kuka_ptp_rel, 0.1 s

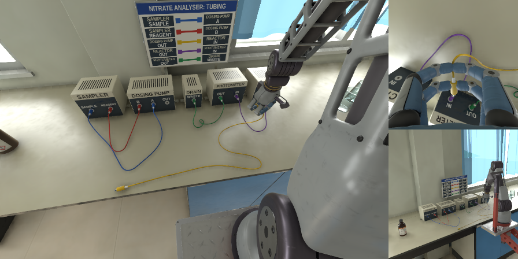R joints 21 22 124 -7 18 -128, 764 -191 94, 24 -13 -96, -36 91 -21, 0, tips 19 -6 132, 18 6 132, -18 12 129, -18 -11 130. Torso joints 370. Base. Head -9 49. Camera 304 178 538, 65 -10 -75, -15 -99 0

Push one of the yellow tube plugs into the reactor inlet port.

PTP_REL {A1 1.80, A2 1.67, A3 -2.97, A4 0.20, A5 1.61, A6 0.59}
